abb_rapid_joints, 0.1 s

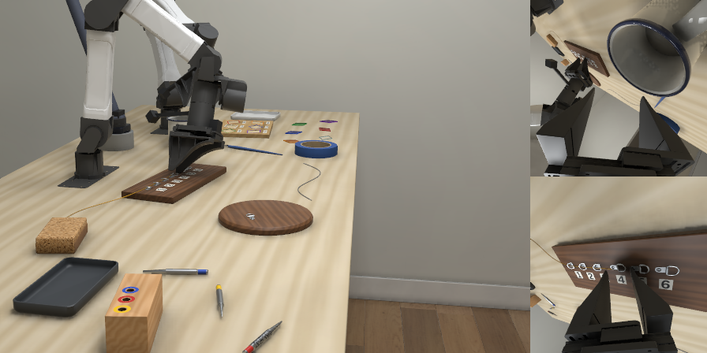R joints 13 5 122 61 111 23, 265 -300 35, -5 -38 -93, 14 91 -38, 36. L joints 48 -29 144 13 76 30, 215 37 109, 33 -73 -60, 52 67 -52, 75. Camera 753 -1812 432, -18 95 -26, 98 19 1
T_ROB_R: MoveAbsJ [12.6,5.3,122.3,60.7,110.8,22.8], vmax, fine, tool0;
T_ROB_R: g_MoveTo 35.8;
T_ROB_L: MoveAbsJ [47.5,-28.6,144.4,12.8,75.7,29.9], vmax, fine, tool0;
T_ROB_L: g_MoveTo 75.0;

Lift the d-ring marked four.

T_ROB_R: MoveAbsJ [12.3,4.7,122.7,60.2,110.4,22.4], vmax, fine, tool0;
T_ROB_R: g_MoveTo 36.0;
